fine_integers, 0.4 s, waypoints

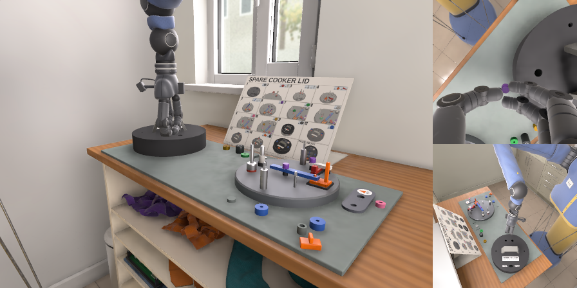R 586 57 88, 1 3 -100, 54 84 3, 3, tips 0 -15 158, 15 15 160, -15 5 159. Base. Camera 362 -701 278, 43 86 -27, 89 -45 -1
58597,5667,8807,8796,30123,478,293,0,-1509,15831,1517,1529,16021,-1517,539,15856,0,0,0

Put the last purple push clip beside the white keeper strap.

68241,-5556,9619,8802,30062,403,0,0,-1175,15648,1517,1080,15831,-1517,525,15861,0,-11,0
